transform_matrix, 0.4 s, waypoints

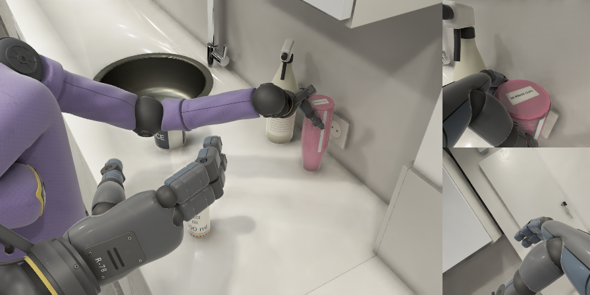R 478 -62 544, -10 99 -12, 96 13 26, 83, tips 17 -11 104, 26 92 107, 7 92 107. L 613 583 174, 69 19 -70, 26 -97 -1, 61, tips 17 -1 106, 26 -78 107, 7 -78 107. Camera 609 -344 819, -19 74 -64, 97 25 0
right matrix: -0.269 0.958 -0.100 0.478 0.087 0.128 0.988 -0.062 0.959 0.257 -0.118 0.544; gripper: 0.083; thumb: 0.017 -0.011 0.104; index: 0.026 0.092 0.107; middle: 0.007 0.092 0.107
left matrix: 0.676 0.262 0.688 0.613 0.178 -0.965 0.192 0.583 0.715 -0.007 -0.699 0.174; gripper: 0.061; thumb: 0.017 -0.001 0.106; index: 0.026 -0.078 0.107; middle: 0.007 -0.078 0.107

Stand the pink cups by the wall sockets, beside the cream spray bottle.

right matrix: -0.269 0.958 -0.100 0.479 0.087 0.128 0.988 -0.062 0.959 0.257 -0.117 0.544
left matrix: 0.679 0.261 0.686 0.613 0.179 -0.965 0.190 0.583 0.712 -0.006 -0.702 0.174; gripper: 0.066; thumb: 0.017 0.002 0.106; index: 0.026 -0.081 0.107; middle: 0.007 -0.081 0.107
